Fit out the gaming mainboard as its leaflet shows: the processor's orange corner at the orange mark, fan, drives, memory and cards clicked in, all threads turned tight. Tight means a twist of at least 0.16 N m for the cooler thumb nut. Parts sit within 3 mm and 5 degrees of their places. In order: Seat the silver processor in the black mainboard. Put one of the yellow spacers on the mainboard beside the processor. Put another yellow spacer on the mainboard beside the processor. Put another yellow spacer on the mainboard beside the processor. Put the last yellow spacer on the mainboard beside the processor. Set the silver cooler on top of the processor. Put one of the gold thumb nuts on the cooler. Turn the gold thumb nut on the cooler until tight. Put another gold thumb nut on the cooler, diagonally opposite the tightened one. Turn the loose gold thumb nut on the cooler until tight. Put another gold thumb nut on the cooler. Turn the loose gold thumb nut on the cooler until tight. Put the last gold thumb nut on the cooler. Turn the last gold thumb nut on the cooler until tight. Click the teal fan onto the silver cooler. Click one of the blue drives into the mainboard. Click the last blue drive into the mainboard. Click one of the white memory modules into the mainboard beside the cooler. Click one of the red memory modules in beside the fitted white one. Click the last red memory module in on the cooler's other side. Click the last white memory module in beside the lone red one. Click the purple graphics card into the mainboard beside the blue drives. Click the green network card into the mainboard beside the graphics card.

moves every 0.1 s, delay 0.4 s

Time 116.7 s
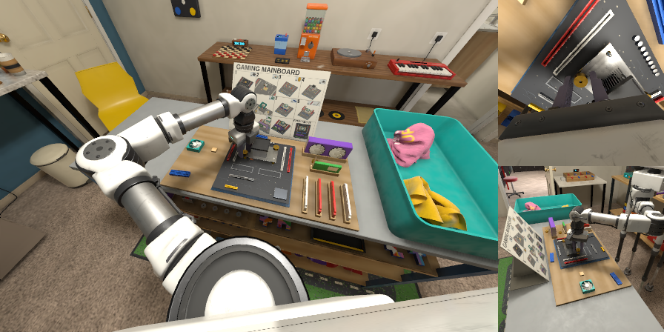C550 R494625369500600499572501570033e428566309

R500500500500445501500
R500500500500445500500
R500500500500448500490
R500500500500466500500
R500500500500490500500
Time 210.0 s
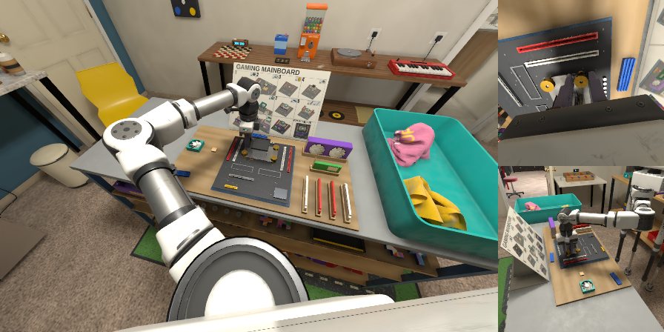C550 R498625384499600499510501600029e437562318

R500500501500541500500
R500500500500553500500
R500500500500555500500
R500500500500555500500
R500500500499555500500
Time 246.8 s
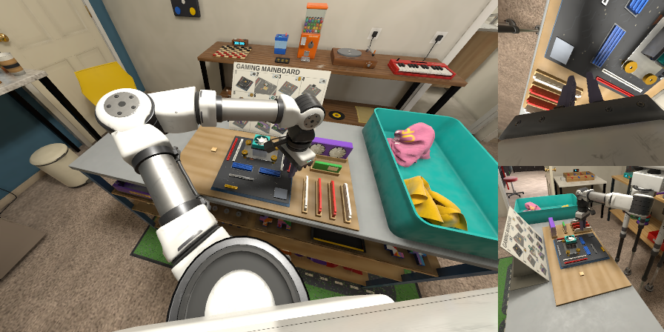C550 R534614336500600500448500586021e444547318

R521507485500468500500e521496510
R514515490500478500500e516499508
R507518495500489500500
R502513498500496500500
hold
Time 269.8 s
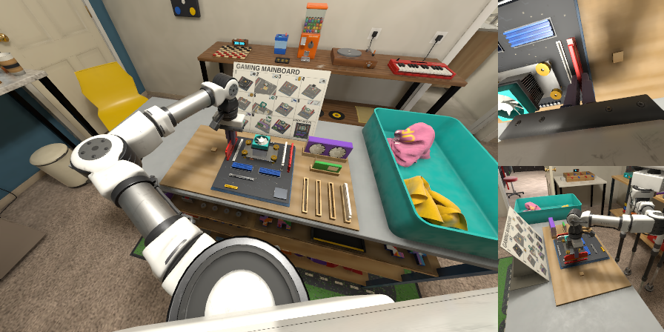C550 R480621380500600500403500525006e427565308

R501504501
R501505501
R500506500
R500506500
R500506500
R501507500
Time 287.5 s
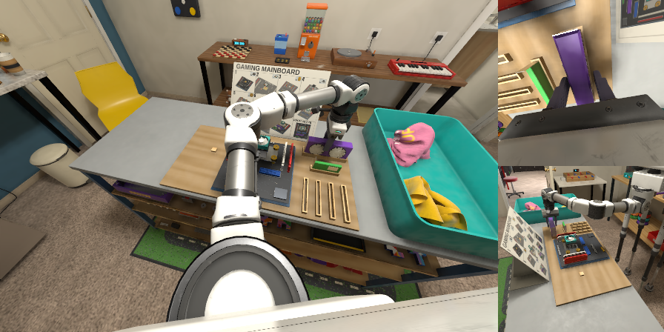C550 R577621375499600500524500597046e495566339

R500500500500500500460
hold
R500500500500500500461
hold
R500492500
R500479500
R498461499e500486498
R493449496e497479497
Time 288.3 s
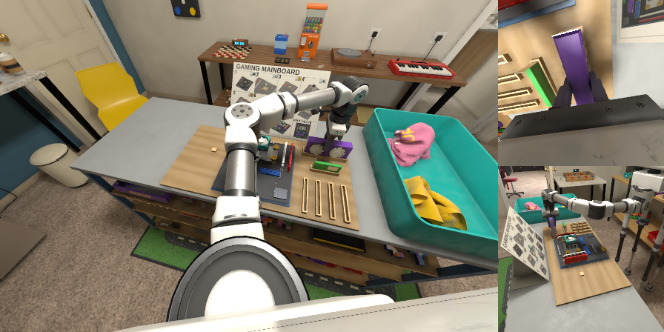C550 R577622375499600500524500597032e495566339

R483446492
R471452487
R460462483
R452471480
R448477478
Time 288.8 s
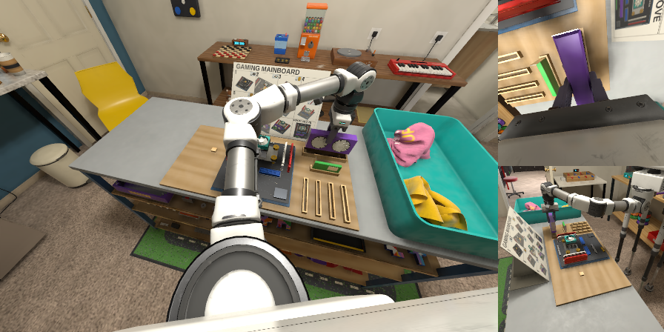C550 R576609375499600500524500597032e494561339

R447480477e448485481
R447484477e447481475
R446488477e448486473
R446495477e449497473
R446503477e450506472
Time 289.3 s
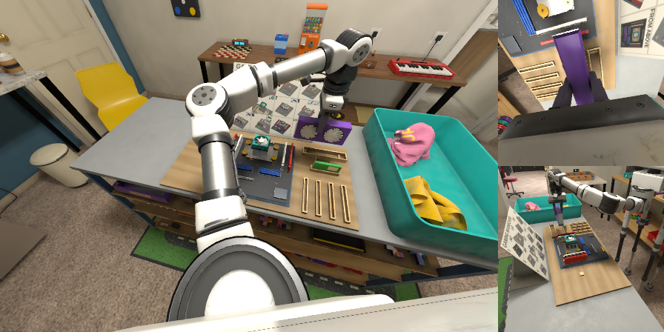C550 R556591367500600501524499597032e475552334

R447511477e450512470
R448518478e452513467
R450524478e455504460
R451528479499500500500e458504457
R454530480
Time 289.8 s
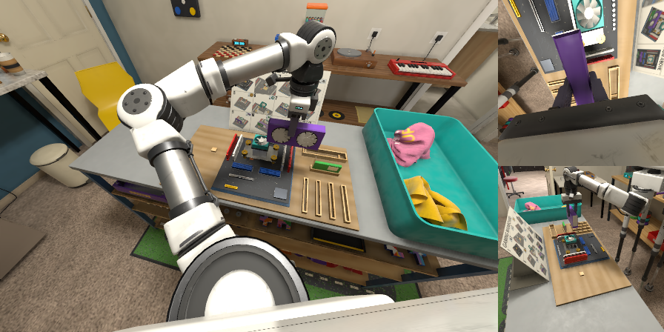C550 R530586356500600501524499597032e449548322

R457533482
R467535486
R480533491
R492524496
hold
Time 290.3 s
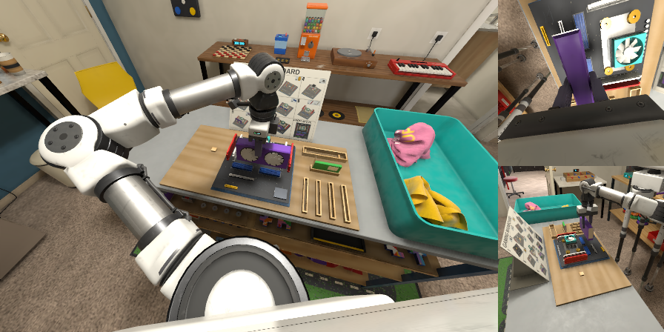C550 R505598346500600501525499597032e426553303

R500501500
hold
hold
hold
R500500500
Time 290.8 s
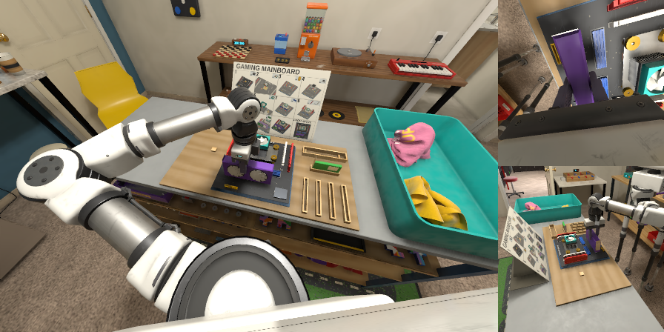C550 R495612341500600500525500597032e418561294

R500501500500500501500
R500503500
R500504500
R500505500
R500505500
R501506500
R501508500
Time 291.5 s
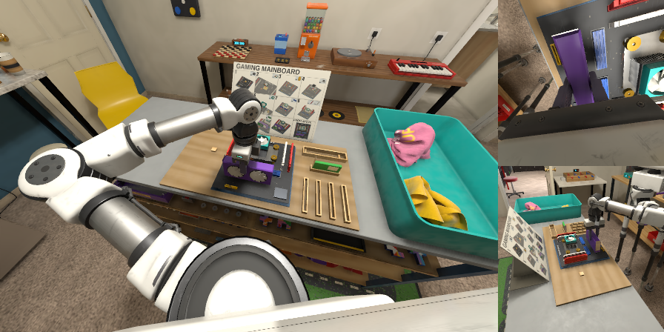C550 R495613342499600500525500597032e419561295

R501507499
R501508499
R501510499
R501513499
R501499500500500500500
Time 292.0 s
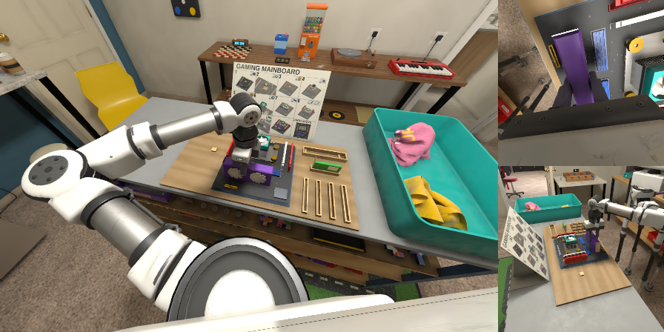C550 R495616342498600501525500597032e419562295

hold
hold
hold
hold
hold
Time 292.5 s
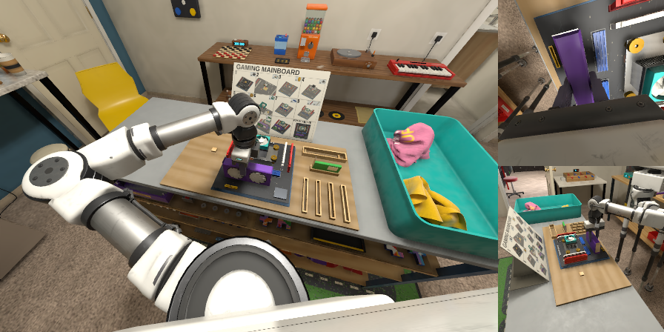C550 R495616342499600501525500597032e418563295

R502498499
R502497499
hold
R502496499
hold
hold
R500498500
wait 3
R500499500
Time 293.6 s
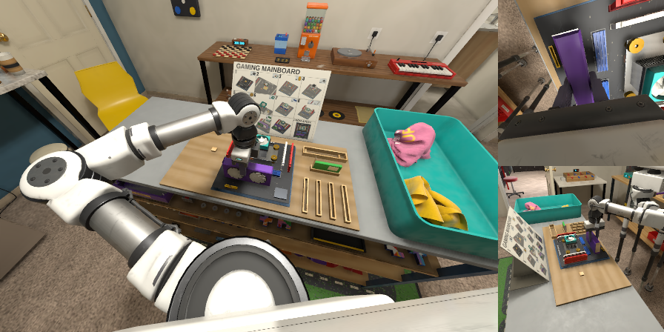C550 R495616342499600501525500597032e418563294

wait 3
R500500500500500500510
R500500500500500500509
hold
hold
R500497500
R501484499
R503470499500500501500
R507456500
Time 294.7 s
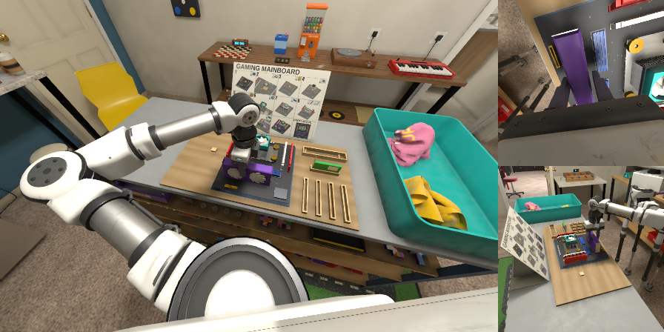C550 R494616342499600501525500597042e418563294

R513453502
R528462505
R543478507500500500485
R554491509
R556498510
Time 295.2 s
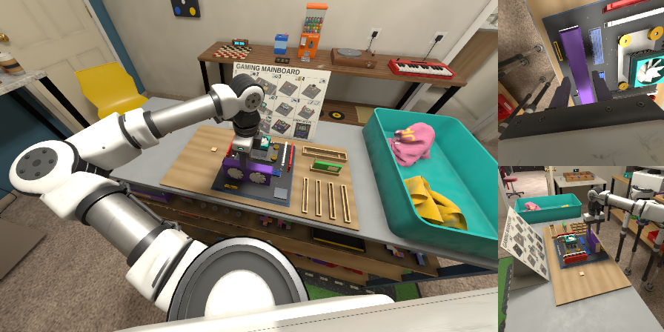C550 R496605342498600501525500597041e420557295

R556503510500500499500
R555506510
R555509510
R555510510
R555512510
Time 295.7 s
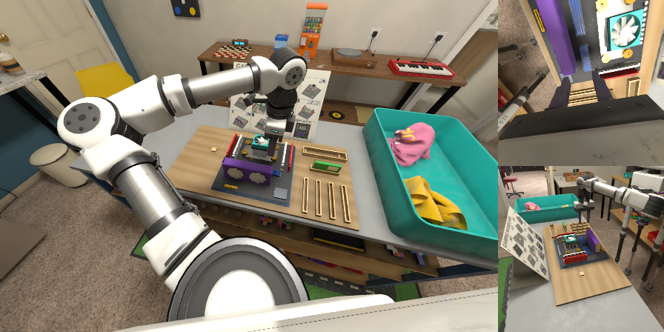C550 R519594346498600500525500597034e435547310

R554513510
R554514510500500499500
R553517509
R546527508
R535535507
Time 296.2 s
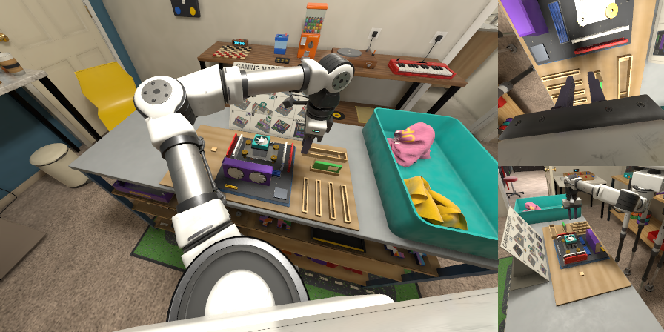C550 R547599350498600500525500597026e458546326

R522536505
R511529503
R503517501
hold
hold
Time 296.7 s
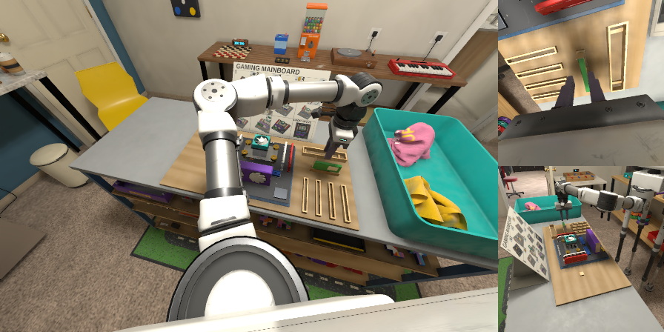C550 R570612354499600500525501597026e481551335

hold
R500511499500500499500
R500522499
R500527499
R500522500
R500513499
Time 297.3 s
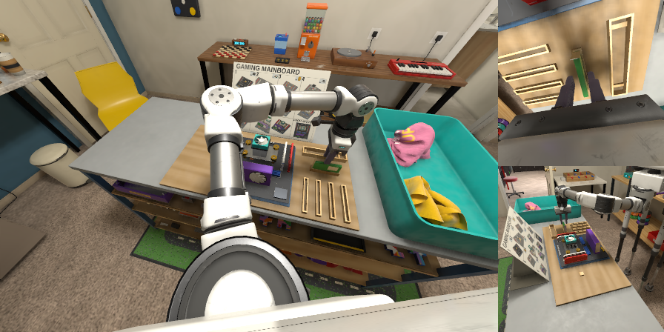C550 R571618354499600500525500597026e483555337

R500505500
hold
R500500500500500500474
R500500500
hold
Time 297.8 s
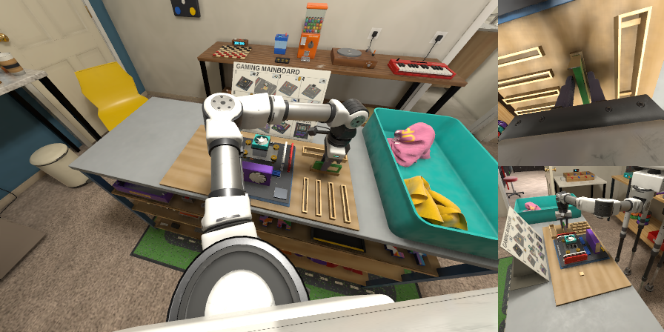C550 R571628353500600500525500597026e483560338

hold
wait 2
R500498500
R500487500
R498473500
R490461497
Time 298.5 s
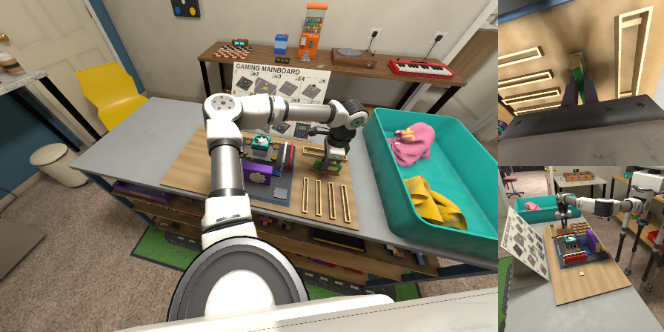C550 R571628354500600500525500597011e483560338

R479457494
R466460491
R458466489
R452472487
R450476487
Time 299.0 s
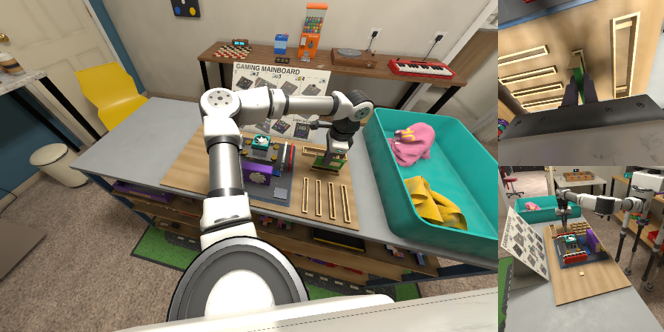C550 R570619353500600500525500597011e481555336

R449480486
R448482486
R448483486
R447485487
R446489486
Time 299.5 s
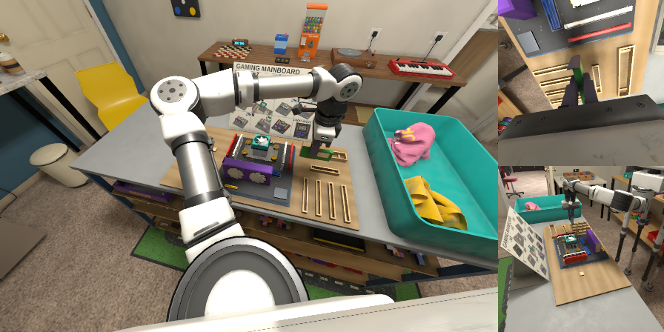C550 R549602348501600500525499597011e461546328

R445493486
R445496485
R445498486
R445501486
R447507487e468512452
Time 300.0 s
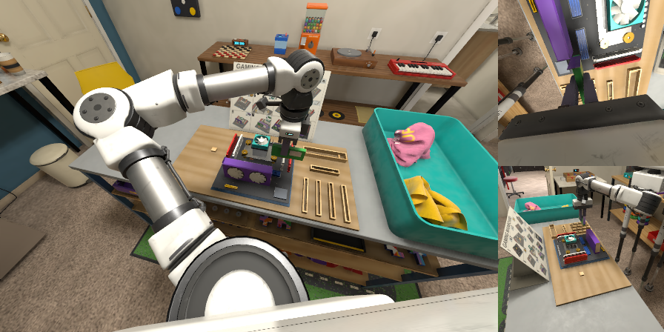C550 R523594342501600501525499597011e438545312

R456522489e474508454
R465537491e480513463
R475548493
R482550496
R490543497
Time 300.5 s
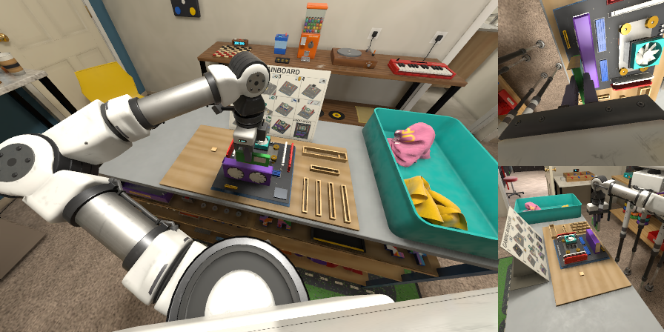C550 R496593335501600500525499597011e418552290

R495532499
R499518499
hold
R500500500
hold
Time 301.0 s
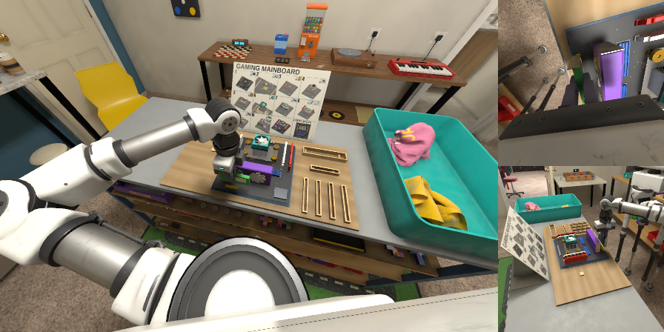C550 R483615332500600500525500597011e411562278

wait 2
R500500502
R500502502
R500505501500500499500
R500506500
R500506500
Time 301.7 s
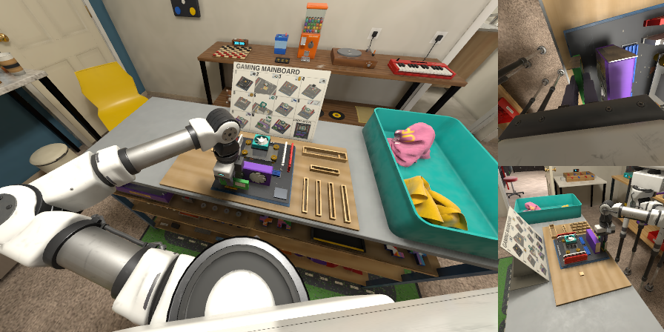C550 R483620332500600500525500597011e410564278

R500506500
R500507500
R500506500
R501508500
R501510500
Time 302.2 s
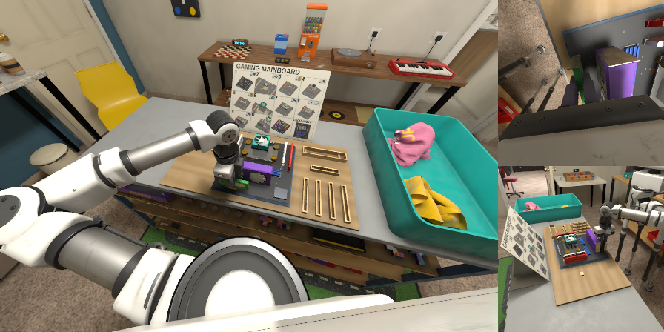C550 R483622332501600500525500597011e410565278

R501513500
R500501501500500500500
hold
hold
hold
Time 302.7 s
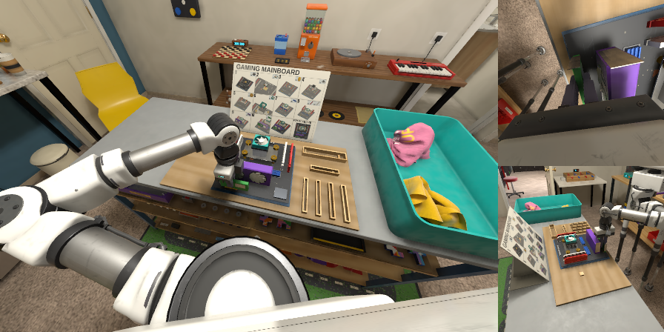C550 R483623333500600500525499597011e410566279

hold
hold
R501501500
R501499500
R501498500
hold
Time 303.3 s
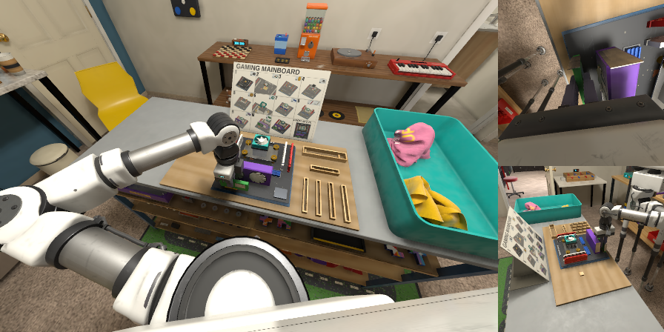C550 R483623332500600500525500597011e410565278

hold
R500500500
hold
hold
hold
hold
hold
hold
hold
R500500500500500500510
R500500500500500500509
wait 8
R500497500
R501487500
R501475500
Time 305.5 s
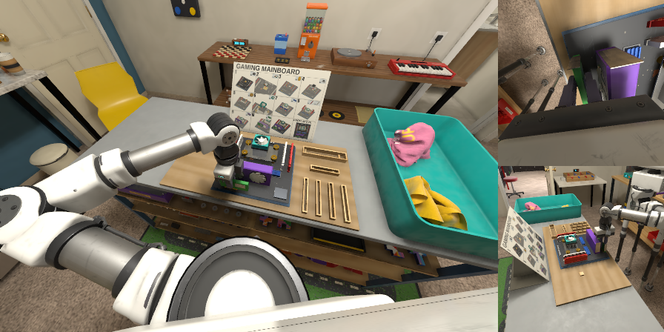C550 R483623332500600500525500597018e410565278

R501462501
R500455500
R500452500
R499455500499500500540
R500463500499500500540
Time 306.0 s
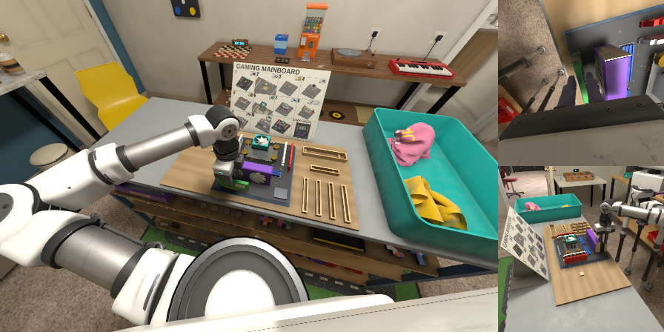C550 R483616332500600501525499597020e410563278

R500473500500500500540
R500486500500500500540
R500496500500500500540
R500500500500500500540
R500500500500500500540
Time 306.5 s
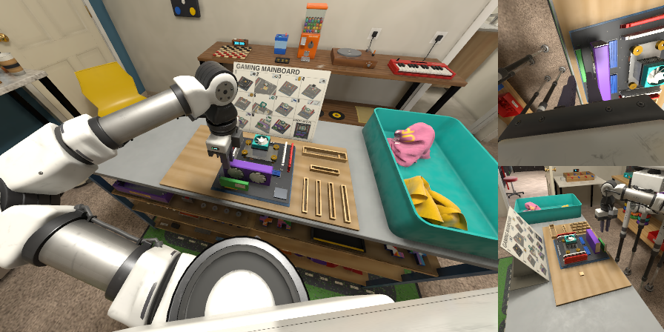C550 R483594332500600500525500597020e413552277

R500500500500500500535
hold
hold
hold
hold
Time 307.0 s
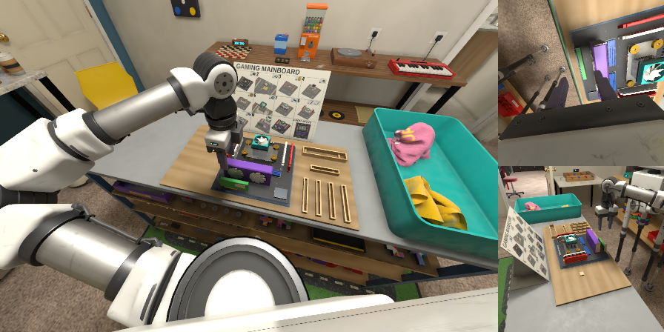C550 R483592332500600500525500597057e413551277

hold
hold
hold
hold
hold
